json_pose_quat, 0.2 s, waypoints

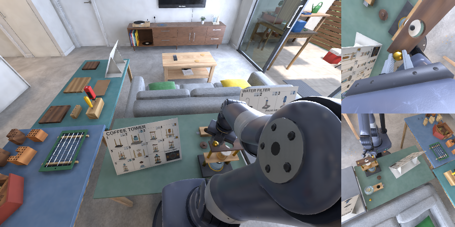R 293 -86 309, 0 0 -100, -58 -82 0, 25. Base. Camera 18 147 845, 66 -5 -75, -8 -100 0
{"arm": {"position": [0.293, -0.086, 0.309], "rotation": [0.000, -0.953, 0.303, 0.000], "gripper": 0.025}, "base": [0.000, 0.000, 0.000]}

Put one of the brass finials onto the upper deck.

{"arm": {"position": [0.293, -0.086, 0.302], "rotation": [0.000, -0.953, 0.302, 0.000], "gripper": 0.000}}
